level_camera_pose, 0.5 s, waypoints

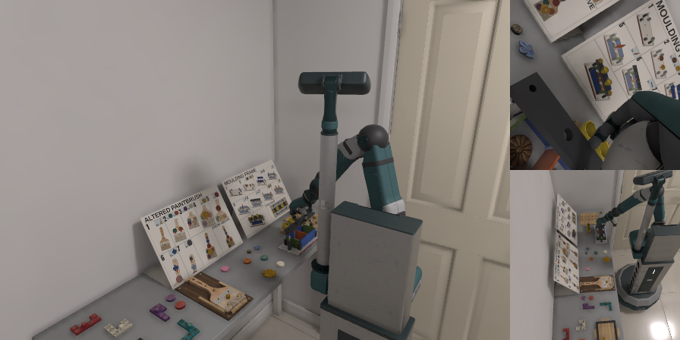R 182 751 1442, 17 96 23, -79 0 61, 17, tips 15 25 124, 15 69 126, 6 45 63. Base. Camera 870, -1 33 94, 100 3 0
R545688610517596523421500561017t500500500i500500500m500500500 B500500500

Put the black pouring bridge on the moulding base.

R546691610518596522421500561002t501510498i501490498
